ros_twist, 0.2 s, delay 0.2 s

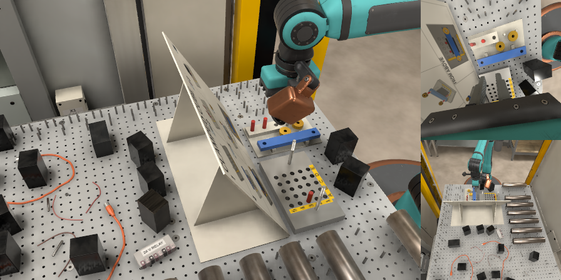R 487 -278 136, 1 1 -100, -93 37 0, 22. Base. Camera 997 151 726, -40 -56 -72, -81 58 0

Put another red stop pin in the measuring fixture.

twist: {linear: {x: -0.027, y: -0.085, z: -0.147}, angular: {x: 0.00, y: 0.00, z: 0.12}}
gripper: {position: 0.022}
cmd_vel: {linear: {x: 0.000, y: 0.000}, angular: {z: 0.00}}
